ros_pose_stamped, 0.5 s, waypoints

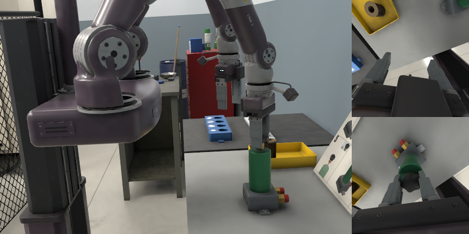R 406 4 180, 1 0 -100, -55 -83 0, 37. L 355 226 238, 0 0 -100, -57 -82 0, 82. Base. Camera 216 -948 496, -3 97 -24, 100 1 -6
right_pose: {position: {x: 0.4057, y: 0.0039, z: 0.1802}, orientation: {x: 0.958, y: -0.288, z: 0.003, w: 0.000}}
right_gripper: {position: 0.0365}
left_pose: {position: {x: 0.3552, y: 0.2260, z: 0.2379}, orientation: {x: -0.954, y: 0.301, z: 0.002, w: 0.000}}
left_gripper: {position: 0.0821}
base: {forward: 0.0000, left: 0.0000, turn_left: 0.000}

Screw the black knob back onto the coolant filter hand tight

right_pose: {position: {x: 0.4058, y: 0.0022, z: 0.1792}, orientation: {x: 0.642, y: -0.767, z: -0.001, w: -0.001}}
right_gripper: {position: 0.0246}
left_pose: {position: {x: 0.3554, y: 0.2256, z: 0.2381}, orientation: {x: -0.953, y: 0.303, z: 0.004, w: -0.003}}
base: {forward: 0.0004, left: 0.0002, turn_left: 0.000}
